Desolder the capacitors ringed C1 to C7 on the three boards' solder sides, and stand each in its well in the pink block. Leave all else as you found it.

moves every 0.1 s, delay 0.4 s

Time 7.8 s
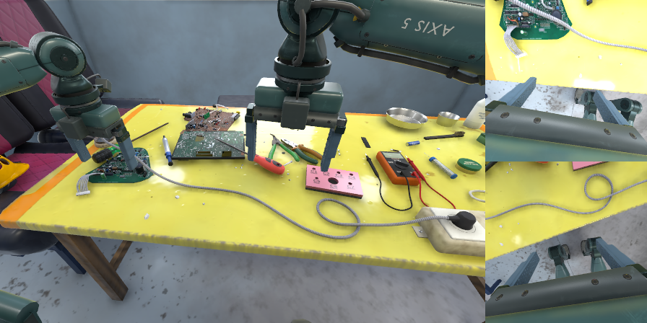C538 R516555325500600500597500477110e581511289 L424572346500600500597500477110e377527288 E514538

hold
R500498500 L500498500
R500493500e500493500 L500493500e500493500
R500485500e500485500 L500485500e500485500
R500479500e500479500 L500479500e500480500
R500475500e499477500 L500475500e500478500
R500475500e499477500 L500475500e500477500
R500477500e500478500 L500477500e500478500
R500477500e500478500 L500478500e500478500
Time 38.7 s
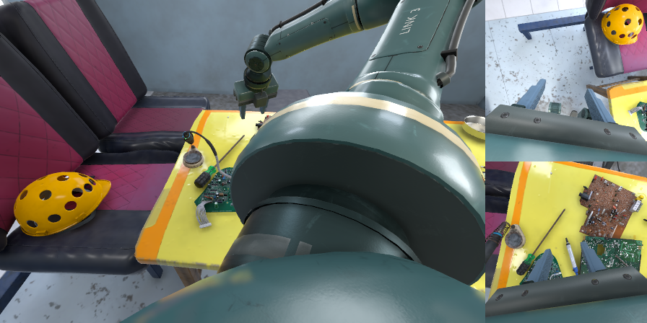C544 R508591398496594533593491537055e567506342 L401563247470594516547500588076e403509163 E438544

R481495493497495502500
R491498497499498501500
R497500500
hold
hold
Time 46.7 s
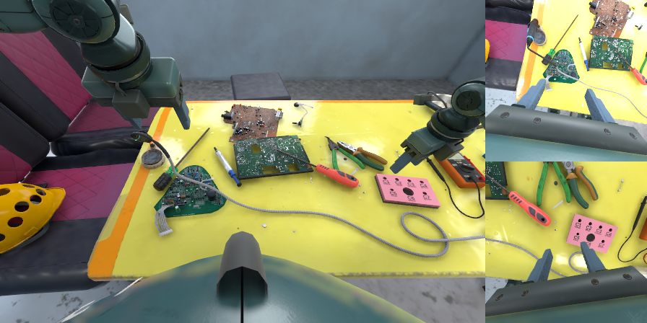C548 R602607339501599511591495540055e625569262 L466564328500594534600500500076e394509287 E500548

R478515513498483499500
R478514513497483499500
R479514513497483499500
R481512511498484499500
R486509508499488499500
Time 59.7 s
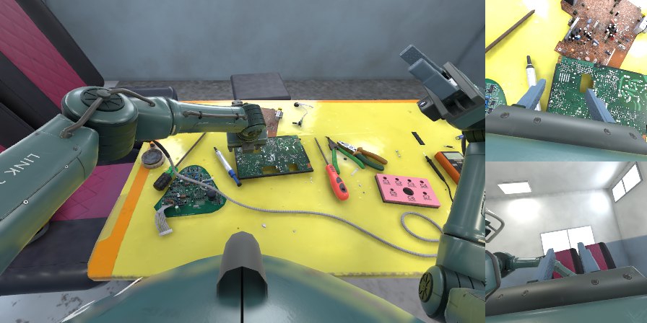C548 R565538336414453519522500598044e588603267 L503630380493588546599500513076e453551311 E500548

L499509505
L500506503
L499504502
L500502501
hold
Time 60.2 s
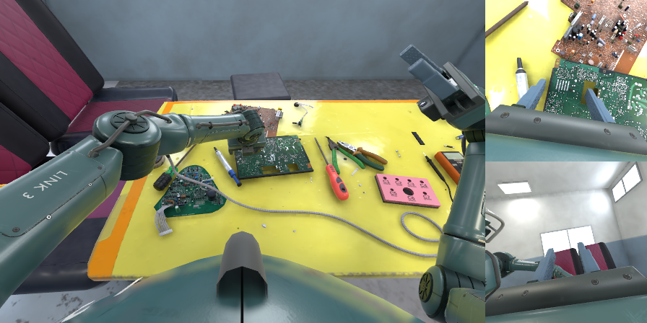C548 R565538336414453520522500598044e588603267 L503638384494589546599500514076e459558309 E500548

hold
L500500500500500500460
L500500500500500500460
L500500500500500500460
L500500500500500500460
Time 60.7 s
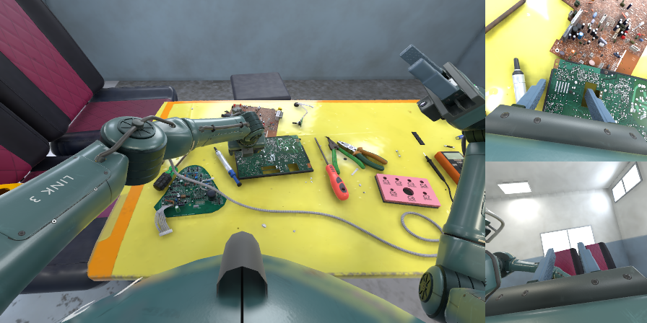C548 R565538336414453519522500598044e588603267 L503639384494589546599500514076e460560308 E500548

L500500500500500500490
L500500500500500500490
L500500500500500500490
hold
hold
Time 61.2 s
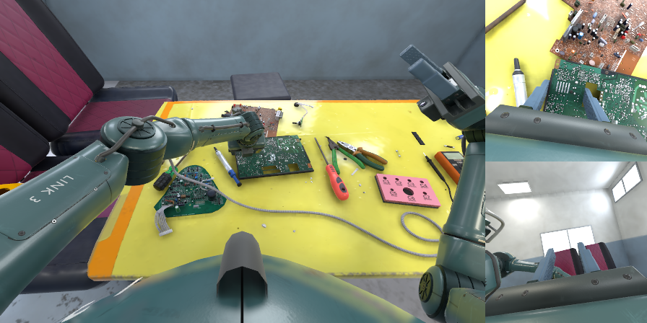C548 R565538336414453519522500598044e588603267 L503639384494589546599500514063e460560308 E500548

hold
hold
L500498500
L500496500
L500491499
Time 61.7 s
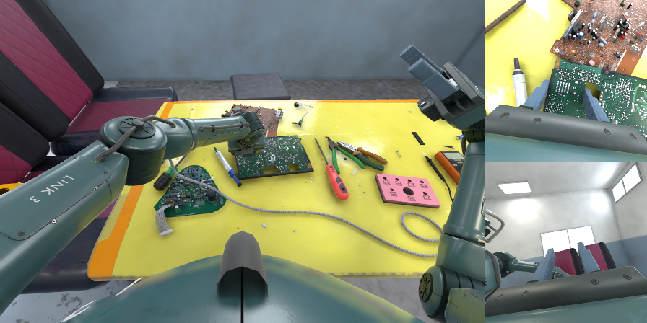C548 R565538336414453519522500598044e588603267 L503639384494589546599500514062e460560308 E500548

L501485497
L500478494e484478507
L500472490
L500467485
L501465479
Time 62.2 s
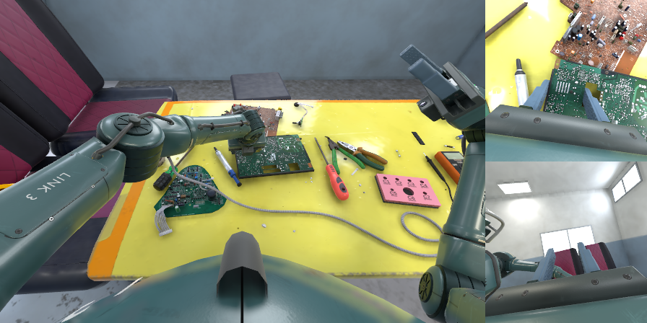C548 R565538336414453519522500598044e588603267 L503636383493589546599501514062e458557309 E500548

L501461472
Re500500500 L501459467e477465502
L501458464e478464499
L500459464499500498500e478467497
L500462470499501495500
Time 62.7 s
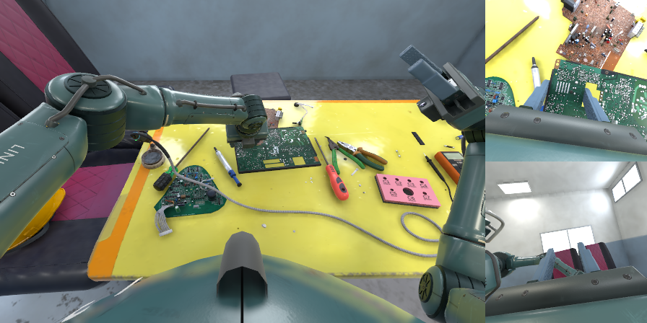C548 R565538336414453519522500598044e588603267 L503619374493588546599501513062e446542313 E500548

L500467478499502491500
L499473487499504486500
L499477493499505482500
L499478497499505481500
L499478497499505481500e464503489
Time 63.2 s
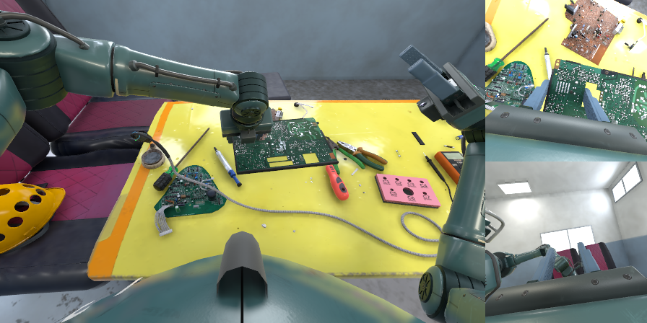C548 R565538336414453519522500598044e588603267 L503600359498589546599496512062e437528312 E500548

L498478497499505481500e464503487
L497478497499505481500e466506486
L498478497499505481500e467510485
L498478497499505481500e470513485
L497477496499506481500e474511485
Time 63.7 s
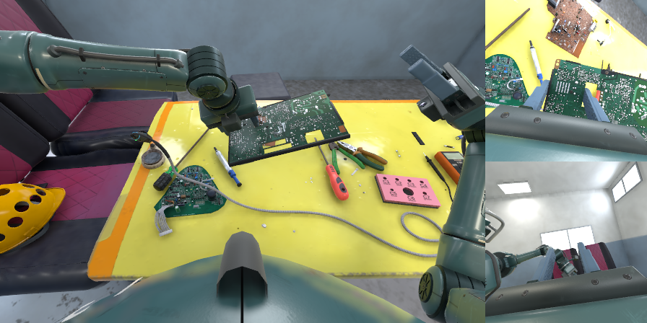C548 R565538336414453519522500598044e588603267 L502588355530585543594465503062e418527307 E500548

L497477496499506481500
R496499500 L498477496499505481500
R490497502 L497477496499505481500
R479495505 L497478496499505482500
R467492508 L497479497499505483500
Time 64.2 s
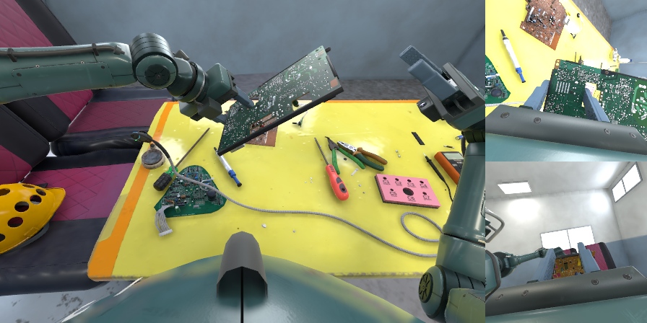C548 R565538336414453519522500598044e588603267 L501576353562569537576435495062e401531299 E500548

R456490510 L497484498499504487500
R451489511 L497489499499502492500
R451489511 L500494499499501496500
R454489511
R466492508499500500500
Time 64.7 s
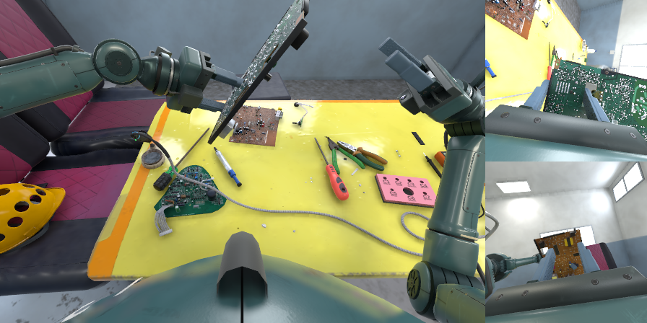C548 R554535338414453519522500598044e584604269 L499564352584546530550414490062e391541292 E500548

R478495505
R490498502 L500499499
Re502499500 L500499499499500499500
R500500500
hold
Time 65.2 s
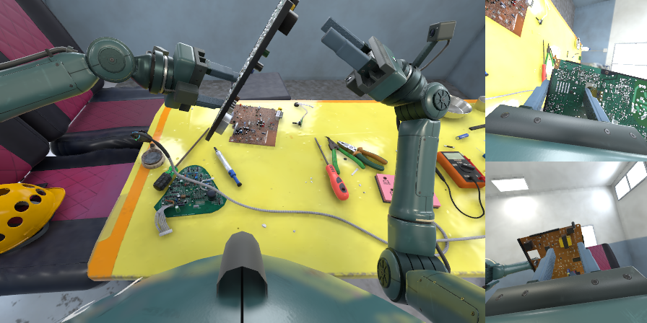C548 R530530344414453519522500598044e573603276 L499562351586542528546412490062e391544291 E500548

hold
hold
hold
hold
hold
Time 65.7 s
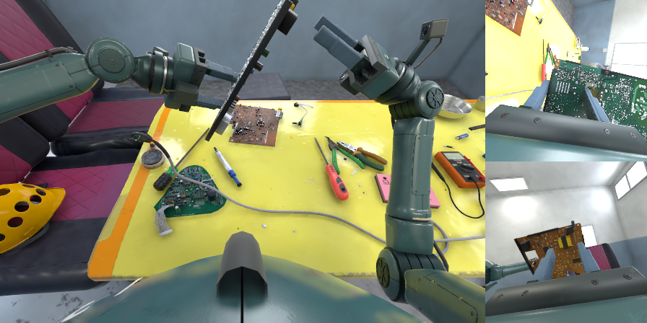C548 R529530344414453520522500598044e573603276 L498562351586542528546412490062e390544291 E500548

R497499500
R493498501
R488496501501500500500
R483494502
R481493502501500499500
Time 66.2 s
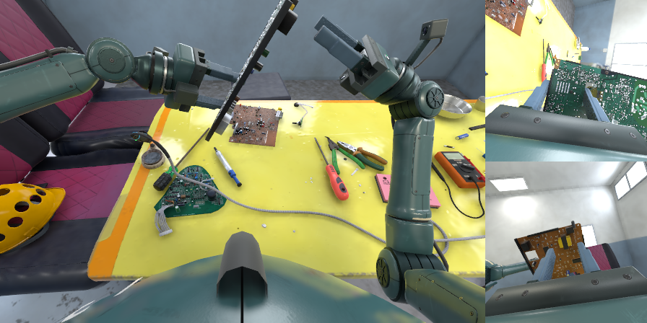C548 R529529344414453520522501598044e573603276 L499562351586542528546412490062e390544291 E500548

R481493502
R485493502 L500499500
R488495502
R490495502
R492496501
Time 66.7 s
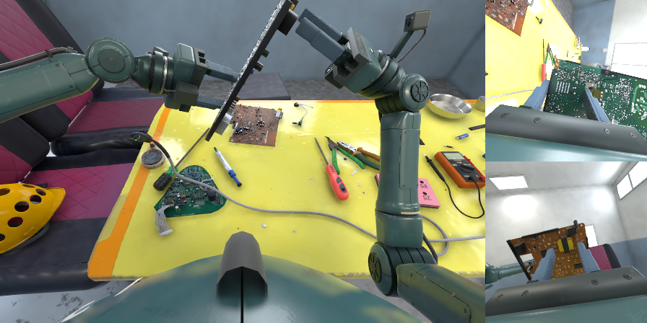C548 R521527345414453519522499598044e570602278 L499562351586542528546412490062e390544291 E500548

R494497501
R497498501
hold
hold
R500500500500500500460
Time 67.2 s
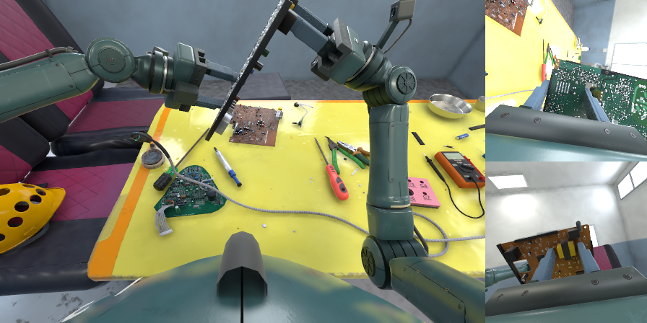C548 R515524346413454519522499598044e567600281 L499562351586542528546412490062e390544291 E500548

R500500500500500500460
R500500500500500500460
R500500500500500500467
hold
hold
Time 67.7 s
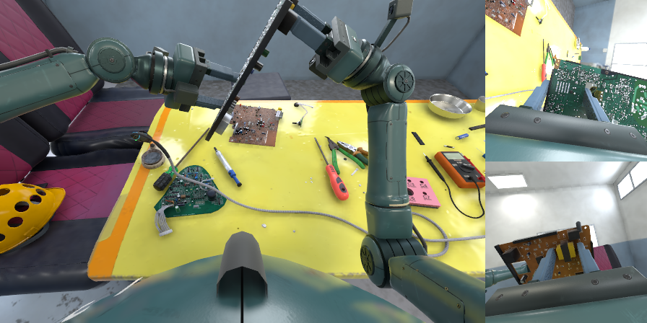C548 R515524346413454519522499598033e567600281 L499562351586542528546412490062e390544291 E500548

hold
hold
hold
hold
hold
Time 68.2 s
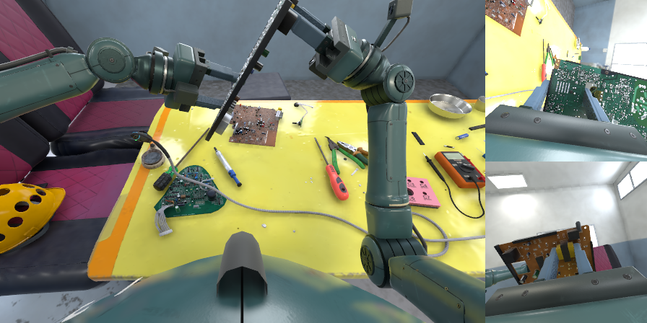C548 R515524346413454519522499598029e567600281 L498562351586542528546412490062e390544291 E500548

hold
hold
L500500500500500500513
hold
hold
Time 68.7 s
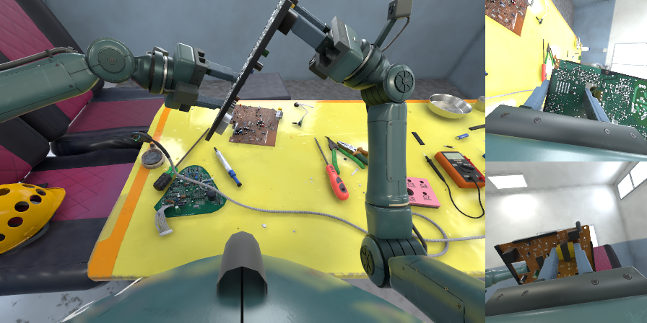C548 R515524346413454519522499598029e567600281 L498562351586542528546412490062e390544291 E500548

R500498499
L499500499
L496498498
L492496497
L487494496
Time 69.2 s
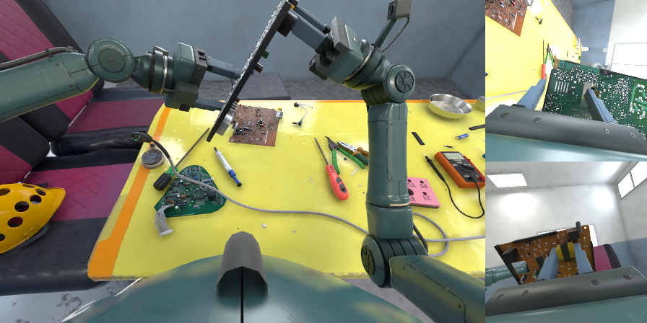C548 R515524346413454519522498598029e567600281 L499562352586542528546412490075e390544291 E500548

L483493494
L482492494
L481492494499500501476
L480495496497500504500
R500500500500500500500 L480499499495499508500e494487494
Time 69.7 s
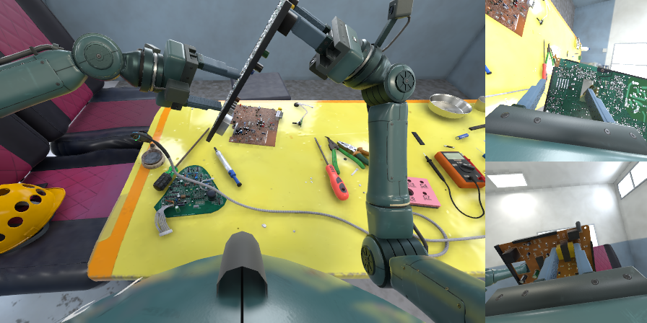C548 R515524346413454519522498598029e567600281 L493559350586542528546412490075e387544287 E500548

R501503500499500498500 L480504502492498511500
R502507500498500494500 L479506503490498514500
R504512499497500489500 L478507503490498515500
R506517498497500485500 L477507504490498515500
R507520498497500484500 L478507504489498516500
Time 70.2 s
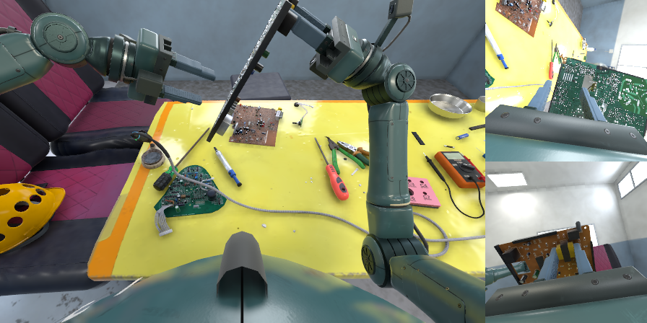C548 R515525346412456519522499598029e568600281 L482558348581553526555417497051e383539283 E500548

R507521499496500483500 L478507503489498516500
R507522499495500482500 L476508503489498516500
R507521498496500482500 L473512505489498515500
R508521498496500482500 L470519509490498515500e510491509
R508522498496500482500 L465526512490498515500
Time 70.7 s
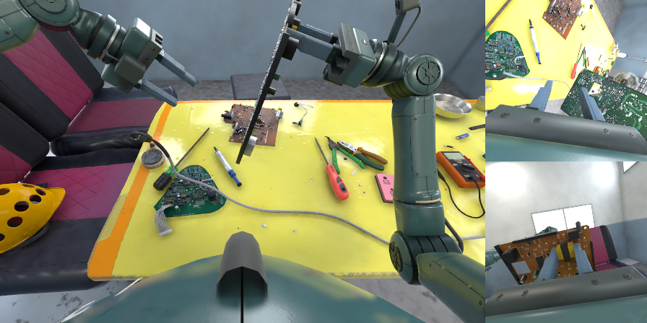C548 R518533345404479521521498598029e579597282 L472561350564575517574434513051e385533286 E500548

R509522498496501483500 L462531514490498515500
R509523499496501482500 L459535515489497515500
R509521498495500482500 L459535516490497515500
R510521498495500482500 L460534516490498515500
R510522498496500482500 L461533515490499515500
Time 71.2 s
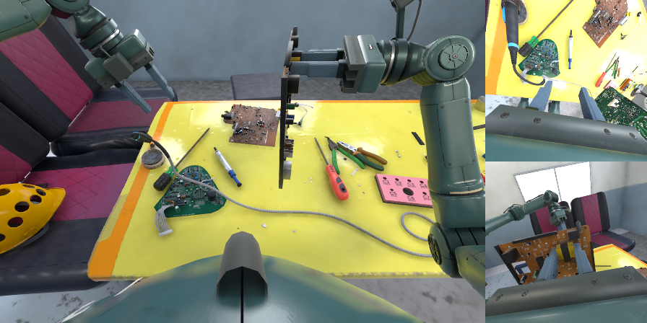C548 R523547344404518521521498598029e594589282 L453573356537593500589464527051e392530292 E500548

R510522498496500482500 L467527513492499512500e522505514
R511521498496500482500 L476520509495499509500
R511521497495500482500 L487511505498499505500
R511521497495500482500 L495505502
R512521498496500482500 L498501501500500501500
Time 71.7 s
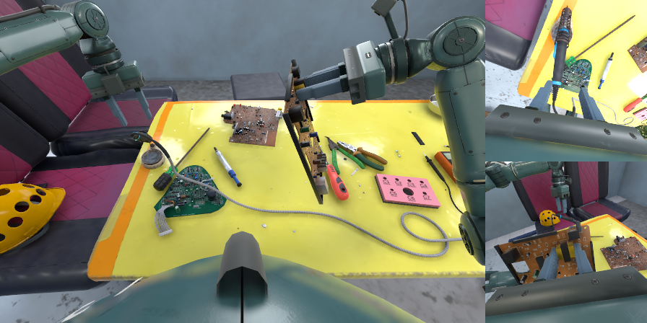C548 R528558343415549519521498598029e601582284 L433590363514598484594492534051e401533299 E500548

R512521497496500481500
R512521497495500481500
R512520497495500482500
R513519498496500482500e505483506
R513519497496501481500e508476506
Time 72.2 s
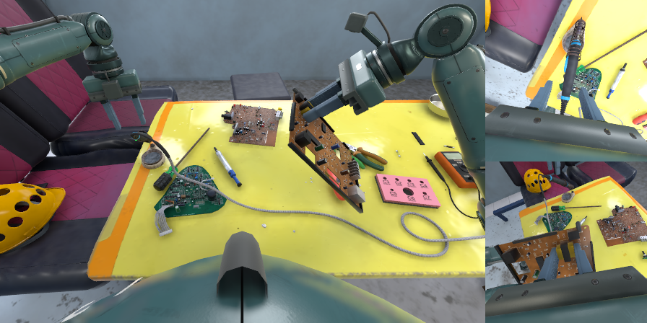C548 R535570342436576514520498598029e605575286 L428594365507598481594500535051e406534303 E500548

R513519497495501481500e505477507
R513519497495500482500e501480508
R513518498496500482500e501479508
R512516497496500482500e498481509
R511513497496500485500e496486508
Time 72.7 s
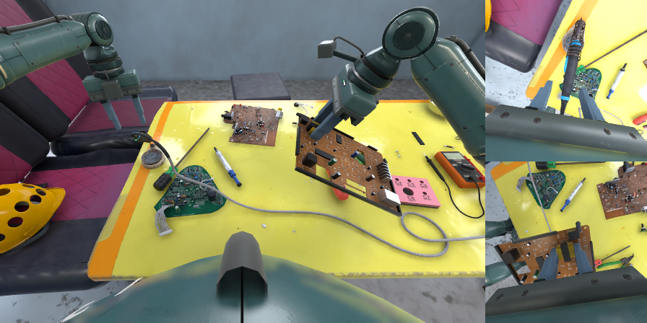C548 R542581341467594508520499598029e606566290 L428594365507598481594500535051e406534303 E500548

R508509498497500489500e497489506
R504505499498500493500e498493504
R501502499
hold
hold
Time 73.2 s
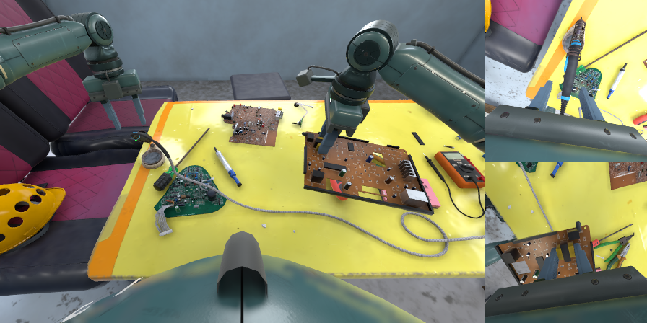C548 R549591339497600501520500598029e606556294 L428594365507598481594500535051e406534303 E500548

hold
R500499500
hold
R500498500
hold
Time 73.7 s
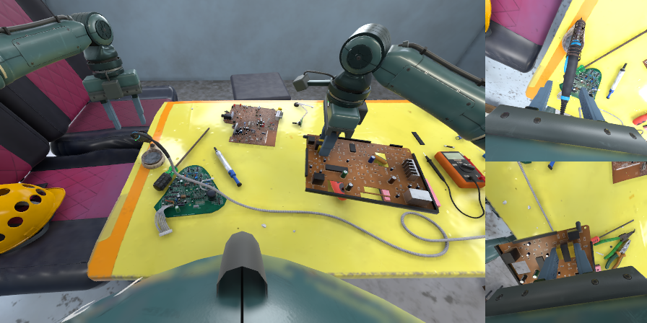C548 R549591339500600500520500598029e606555294 L428594365507598481594500535051e406534303 E500548

hold
hold
hold
hold
hold
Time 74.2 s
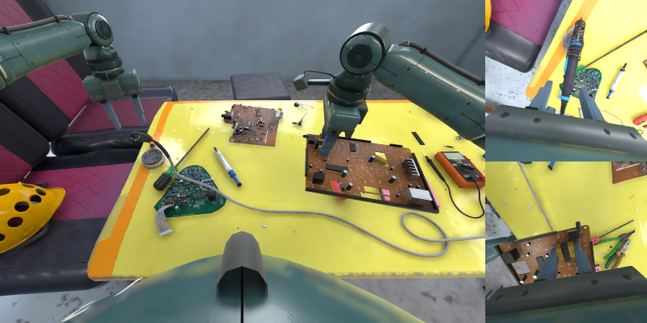C548 R549591339500600500520500598029e606555294 L428594365507598481594500535051e406534303 E500548

hold
hold
L500506501500500500494
L501514501
L502526502
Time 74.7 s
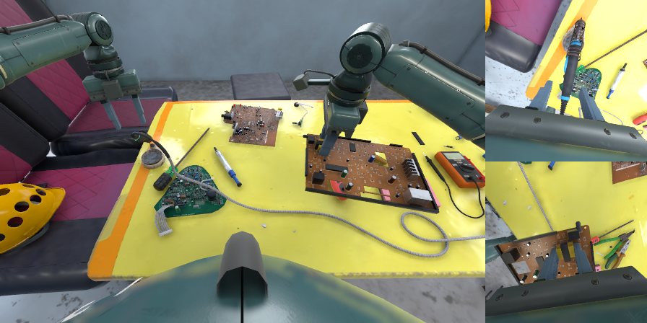C548 R549591339500600500520500598029e606555294 L428594365507598481594500535051e406534303 E500548

L502534504
L502535503
L501532501
L501526499
L501520497e500506499
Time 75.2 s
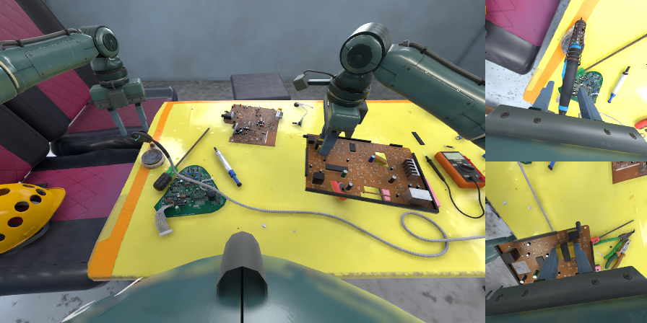C548 R549591339500600500520500598029e606555294 L429602366507598481594500535045e407537303 E500548

L501514498
L500509498
hold
hold
L500500500
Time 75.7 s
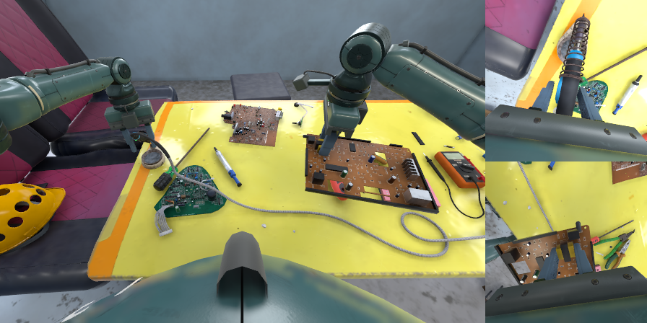C548 R549591339500600500520500598029e606555294 L429617365507598481594500535045e410545304 E500548

L500500500
hold
L500501500
L500502500
L500503500
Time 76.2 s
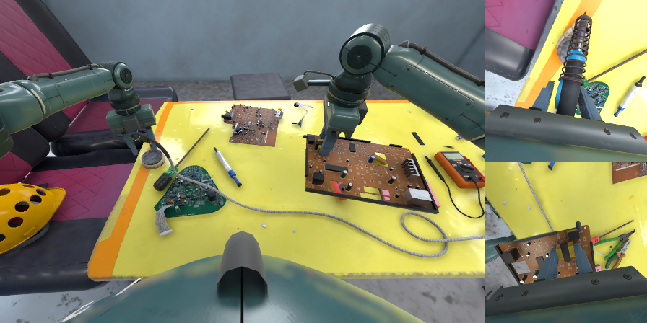C548 R549591339500600500520500598029e606555294 L429619365507598481594500535045e410546304 E500548

L500502499
L501502499
L500503500
L500503500
L500503499
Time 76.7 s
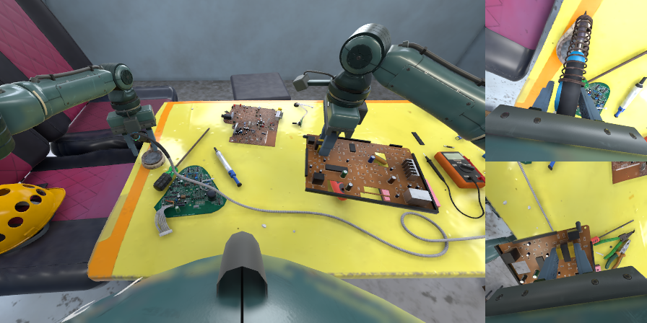C548 R549591339500600500520500598029e606555294 L430620365507598481594500535045e410547304 E500548

L500503499
R500500500500500500500 L500500500
hold
hold
hold
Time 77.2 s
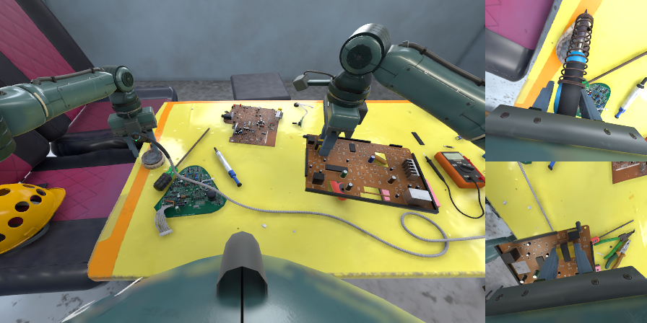C548 R549591339500600500520500598029e606555294 L430621365507598481594500535045e410547304 E500548

hold
hold
hold
hold
hold
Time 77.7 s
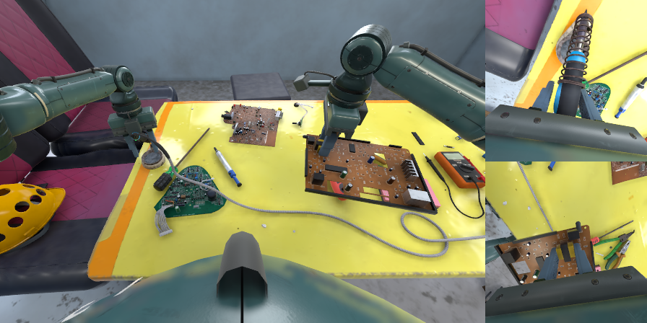C548 R549591339499600501520499598029e606555294 L430620365507598481594500535045e410547304 E500548

hold
hold
L500500500501500501460
L500500500501500501460
L500500500500500500460
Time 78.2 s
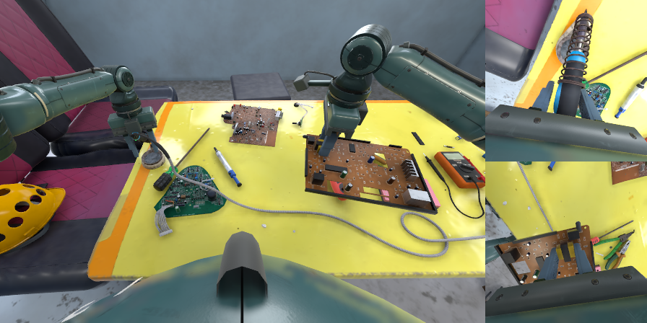C548 R549591339499600501520499598029e606555294 L430620365507598481594500535045e410547304 E500548

L500500500500500500467
hold
hold
hold
hold
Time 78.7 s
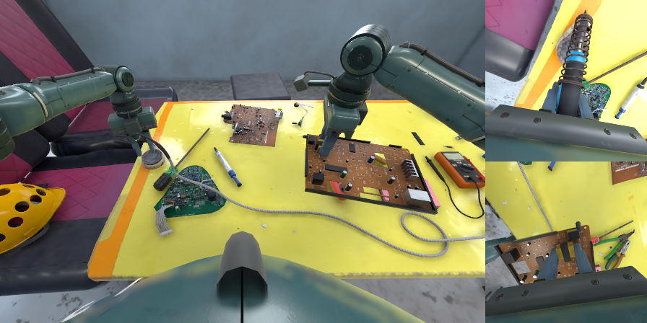C548 R549591339499600501520499598029e606555294 L430620365507598481594500535026e410547304 E500548

hold
hold
L500499499499500499500
L501497497498500499500
L502493494497500499500
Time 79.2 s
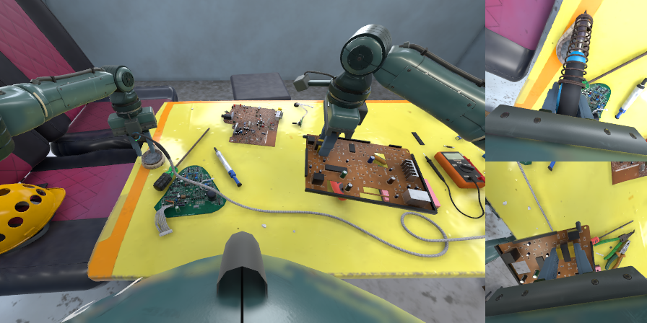C548 R549591339499600501520499598029e606555294 L430620365507598481594500535026e409547304 E500548

L503489492496500499500
L504486489497500498500
L505483487497500499500
L505481484
L507479482
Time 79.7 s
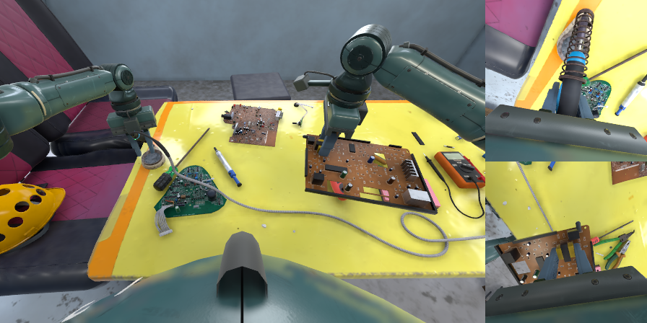C548 R549591339499600501520499598029e606555294 L430618363508597477594500535026e409546304 E500548

L507477479
L508475477500500499500
Re499499501 L509474476e482485487
L510473476e486484489
L514475478500501500500
